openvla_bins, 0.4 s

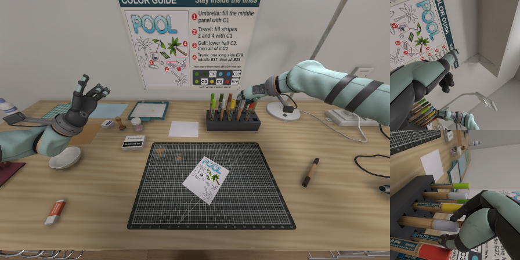R 199 -115 535, -2 17 99, -99 -12 0, 15, tips 13 20 105, 13 59 106, 6 36 61. L -239 -84 321, 86 -17 -48, -18 78 -60, 0, tips 55 -80 67, 19 -57 83, 5 -59 87. Base. Head 0 23. Camera 432, 0 -72 -69

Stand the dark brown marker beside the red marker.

128 119 112 126 127 125 61 128 126 128 128 129 128 128 128 128 128 128 128 128 128 128 0 128 128 128 128 128 128 128 128 128 128 128 128 128 128
